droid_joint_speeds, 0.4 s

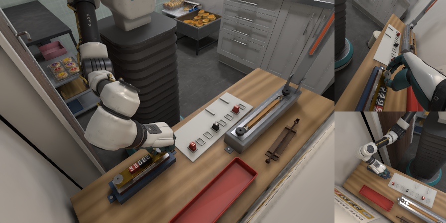R joints 39 21 75 58 -109 -75, 522 -280 77, 0 1 -100, 10 100 1, 22, tips 15 28 124, 23 66 126, 6 64 126, -10 40 66, -22 39 60. Torso joints 396. Base. Camera 786 -418 551, -57 38 -73, 63 78 -8

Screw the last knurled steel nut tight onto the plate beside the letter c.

[-0.47, 0.11, 0.70, -0.19, 0.62, 1.25, 0.95, 0.001, 0.021, -0.006, -0.001, -0.007, -0.003, 0.000, -0.010, -0.007, 0.000, 0.000, -0.013, 0.004, 0.000, -0.011, 0.000, 0.000, 0.000, 0.000]
